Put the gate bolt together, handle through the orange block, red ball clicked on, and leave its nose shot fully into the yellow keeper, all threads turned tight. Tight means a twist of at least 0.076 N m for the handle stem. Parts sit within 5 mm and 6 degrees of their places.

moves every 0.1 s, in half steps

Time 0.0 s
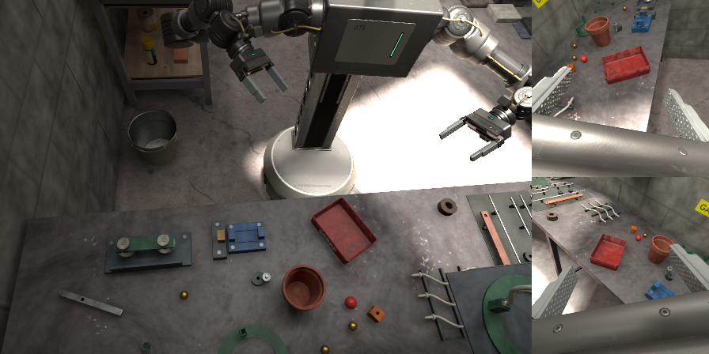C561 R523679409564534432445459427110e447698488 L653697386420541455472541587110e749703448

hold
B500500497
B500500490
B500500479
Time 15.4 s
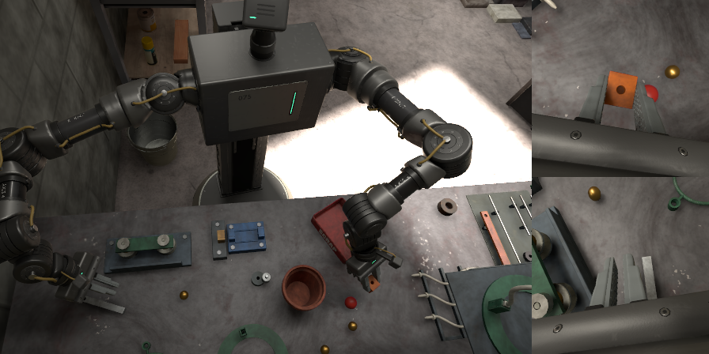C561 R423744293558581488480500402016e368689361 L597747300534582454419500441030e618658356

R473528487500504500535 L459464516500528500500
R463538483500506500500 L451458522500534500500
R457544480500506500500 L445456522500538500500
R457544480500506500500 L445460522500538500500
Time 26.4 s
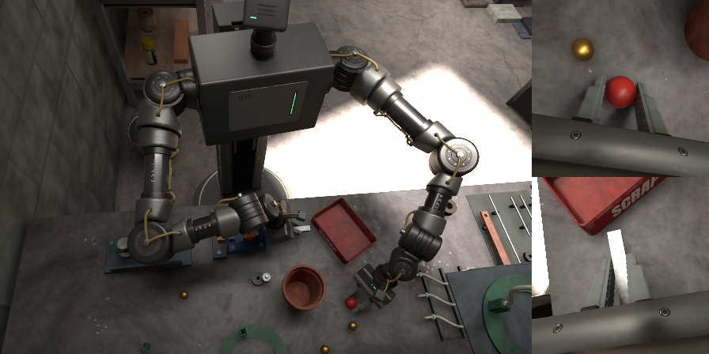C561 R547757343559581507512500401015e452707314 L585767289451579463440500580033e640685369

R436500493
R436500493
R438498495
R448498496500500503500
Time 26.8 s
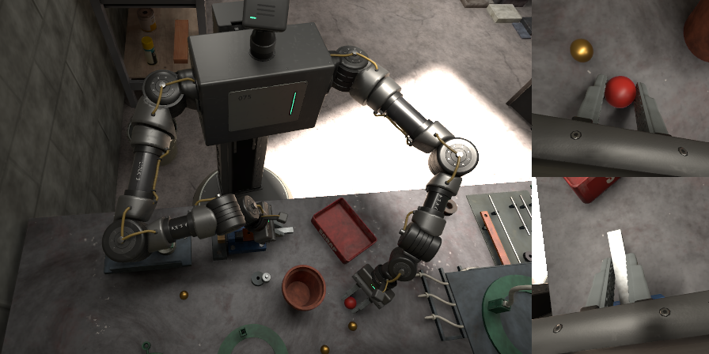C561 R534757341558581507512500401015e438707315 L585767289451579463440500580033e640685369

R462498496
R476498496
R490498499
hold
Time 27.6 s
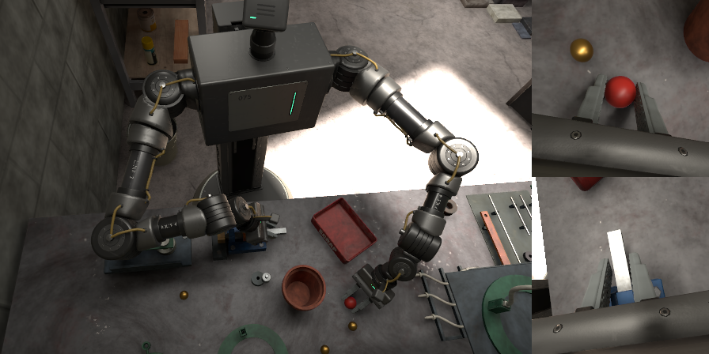C561 R530757341558581507512500401022e432706316 L585767289451579463440500580033e640685369

R499500501
hold
hold
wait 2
R496484499 L500484503
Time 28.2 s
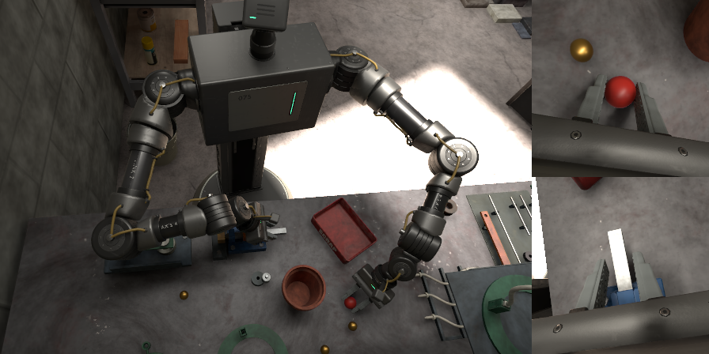C561 R529757341558581507512500401030e432706316 L585767289451579463440500580033e640685369

R491468497500500500520 L500466508
R489456486499504507500 L493452530
R486458472500508517500 L488448555
R491472455502512524500e534420480 L482446575
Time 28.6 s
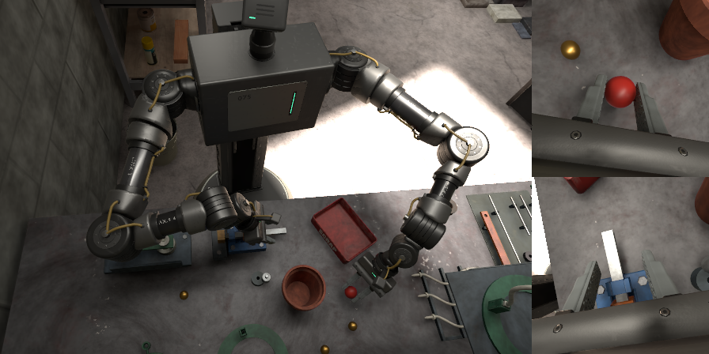C561 R527749336552585505508501400050e434697313 L583757297451579463440501580033e645680373

R494490443502514530500e544408481 L482448584
R494500438502516533500e552406484 L479452586e540466548
R493500436500516534500e562406491 L478452588e531464545
R491500438500516534500e564406498 L479452584
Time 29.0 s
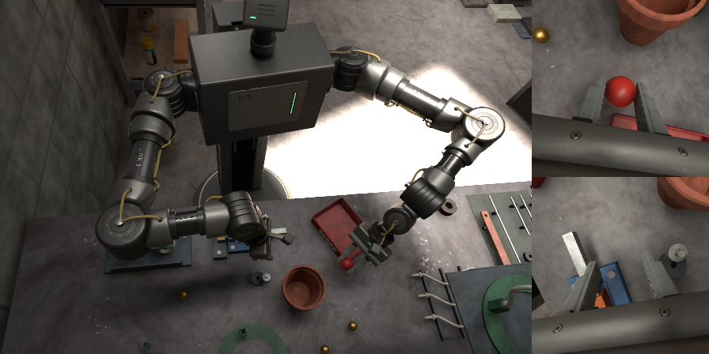C561 R526749323531595501497503400050e444678310 L579746315451579463439501580033e653673383

R491504441500516534500e569416504 L482458578
R493502439502516533500e572424509 L486466559
R493502442502514533500e578432515 L490478538
R493500448500512528500e574448516 L496490518
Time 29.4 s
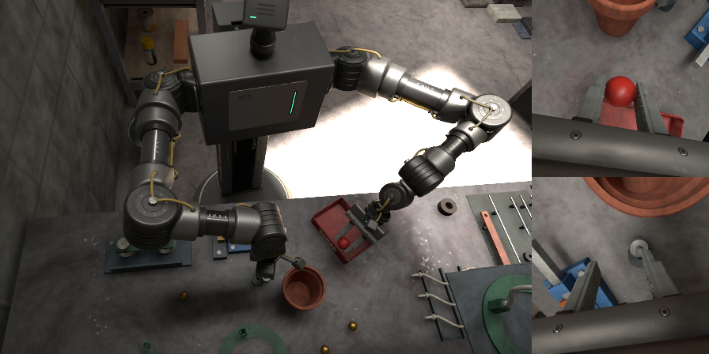C561 R524749311507600501485502401050e459661312 L576740327451579463440500580033e657668389

R494500458499510521500e559470514
R496500476499506513500
hold
L497500500
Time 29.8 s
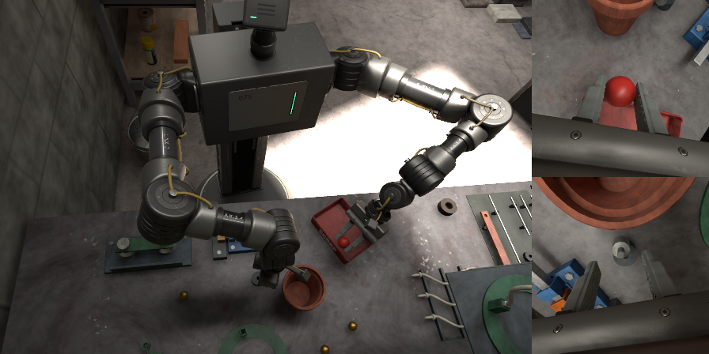C561 R523749307499600500481500402050e467657314 L576740327451579463440500580033e657668390

R500500500500500500500
hold
hold
R501514501
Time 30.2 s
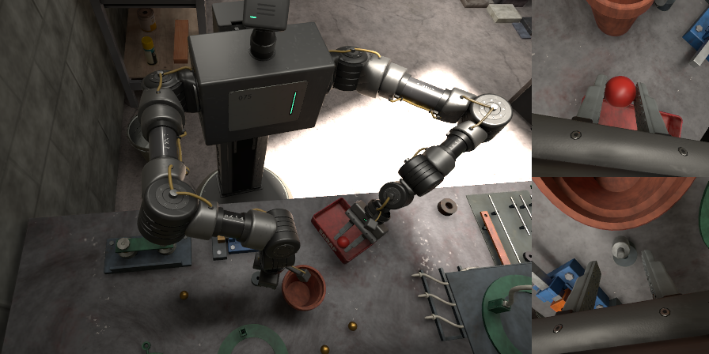C561 R524749307499600500481500402050e468658314 L576740327451579463440500580033e657668390

R503528500
R501544499499502499500
R501550499
R501546499
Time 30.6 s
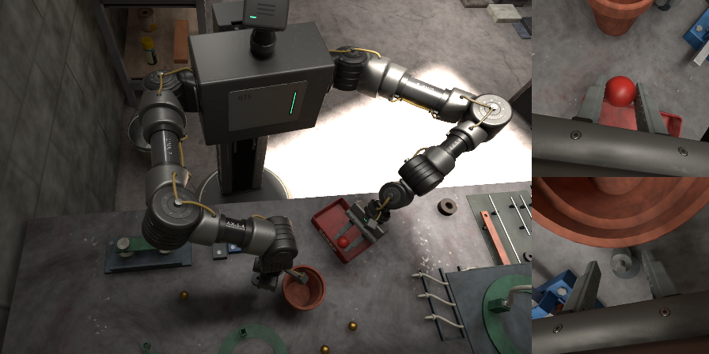C561 R524759306500600500480500402050e469663313 L576740327451579463440500580033e657668390

R501534499
R499520501
R499506501
hold
R500498500500500500460
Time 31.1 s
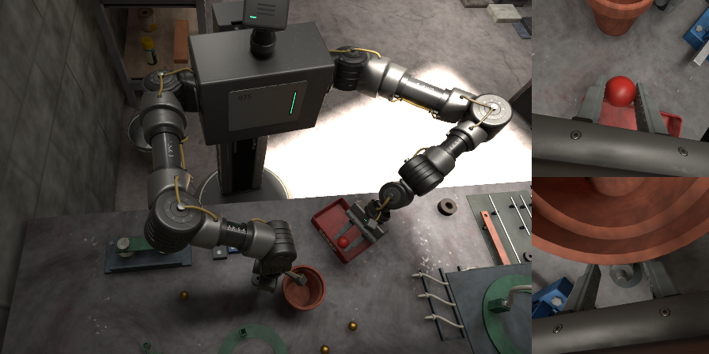C561 R524762306500600500480500402050e469667313 L576740327451579463440500580033e657668390

R500498500500500500460
R500500500500500500460
R500500500500500500461
hold
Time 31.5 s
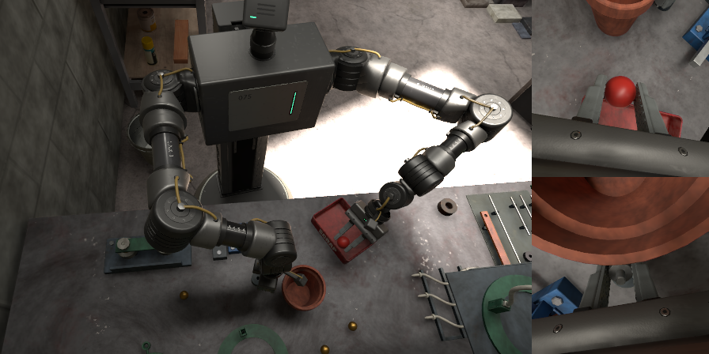C561 R524762306500600500480500402024e469667313 L576740327451579463440500580033e657668390

hold
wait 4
R500484500
R499464501500496500500
R494442511500484500500
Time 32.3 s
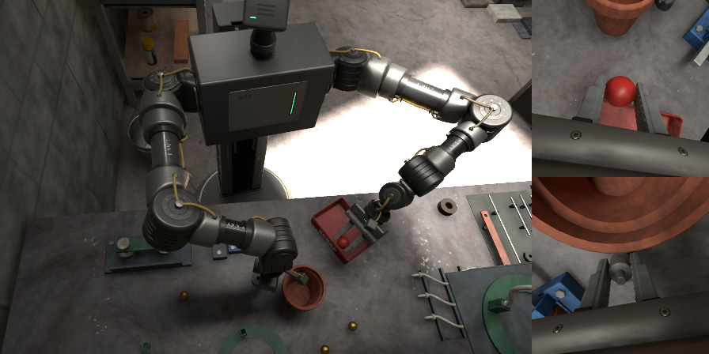C561 R524757306500600500483500402024e469664313 L576740327451579463440500580033e657668390

R489428526500470500500
R482418544500462500500
R474422558500460500500
R467446577501462501500
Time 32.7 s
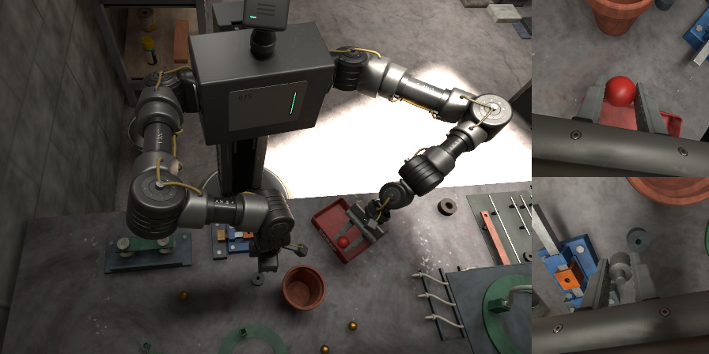C561 R520741316500600499510499400024e463652315 L576740327451579463440500580033e657668390

R462476589501462501500e477468509
R461504591501462501500e483486503
R462520587501460501500e493502499
R471522567501462501500e500508497
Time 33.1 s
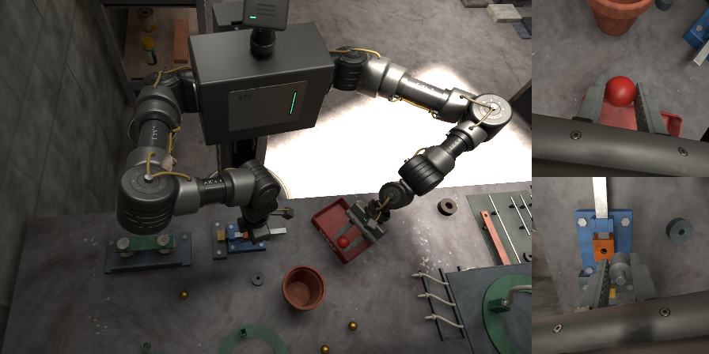C561 R512743335500600499537499407024e460648316 L576740327451579463440500580033e657668390

R480516545501464501500
R492508523501476501500
hold
hold
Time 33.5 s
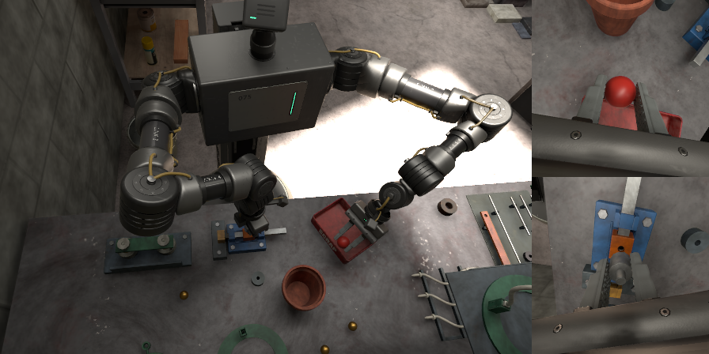C561 R510744339499600499550500413024e460649316 L576740327451579463440500580033e657668390

hold
R501510501500500497500
R501520501
R500522500
R501518499
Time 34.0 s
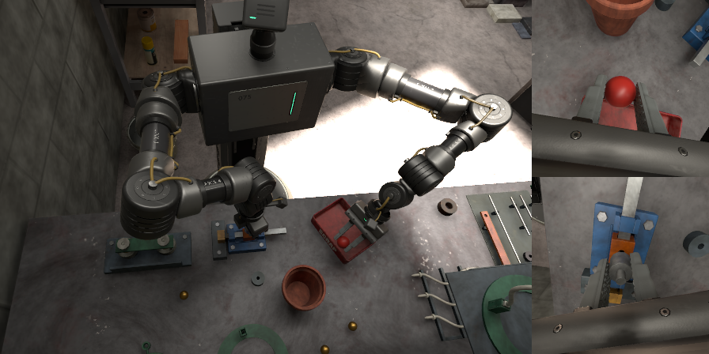C561 R510747339500600500550499413024e461652315 L576740327451579463440500580033e657668390

R500516500
R499516501
R499514501
R500510500
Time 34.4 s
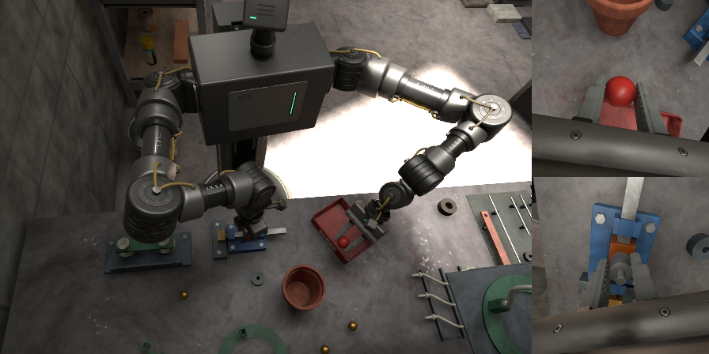C561 R510751339500600499550499413024e461655314 L576740327451579463440500580033e657668390

R500506500
hold
hold
R500506500501546499500
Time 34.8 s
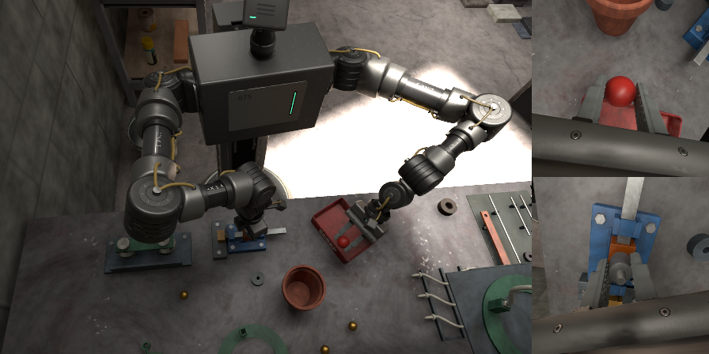C561 R510751339500600499550499413024e461655314 L576740327451579463440500580033e657668390

R500506500501590499500
R500504500501608499500e499504499
R500504500501610499500
R499504501500610500500
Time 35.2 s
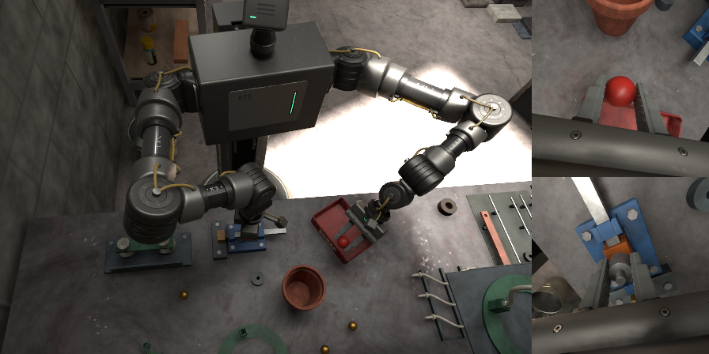C561 R510751339500600500482500402024e461656314 L576740327451579463440500580033e657668390

R499504501500610500500
R499504501500612497500e496506499
R499504501501610499500
R499504501501610499500
